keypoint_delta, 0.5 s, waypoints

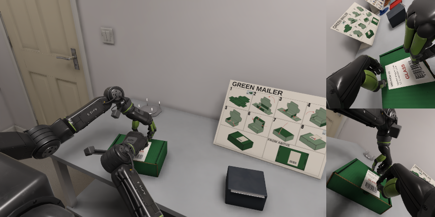R -108 563 665, 11 88 46, 21 -47 86, 0, tips 15 42 121, 19 52 125, 6 45 65, -10 43 58, -22 41 52. L -88 586 778, 1 100 0, -100 1 -3, 24, tips 15 -28 124, 21 -68 125, 4 -66 125, -12 -66 122, -27 -68 110. Base. Camera 1488, -1 50 87, 100 1 0

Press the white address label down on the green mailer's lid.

R637430493477525422457510500t500467502i496531501m500499509r500496506l500499504 L446436498469500498527500500t500515500i500488500m500485500r500485500l500485499 B500500500
